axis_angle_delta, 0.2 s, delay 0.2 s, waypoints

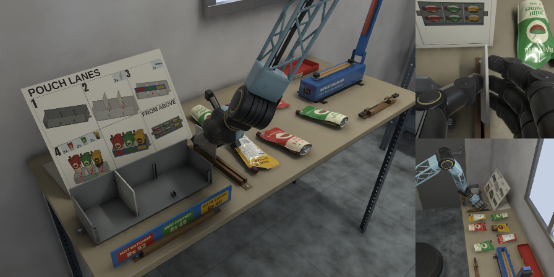R 814 -25 68, 67 -24 -70, -27 -96 6, 0, tips 0 -12 175, 30 10 178, 0 9 178, -30 9 178. Base. Camera 276 632 642, 52 -64 -56, -78 -63 0

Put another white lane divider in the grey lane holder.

position: -0.2 0.2 2.9; rotation: -0.68 -0.48 -0.55 0.5; thumb: 0.0 2.0 -1.0; index: 0.0 -1.1 -0.4; middle: 0.0 -1.2 -0.5; ring: 0.0 -1.2 -0.5
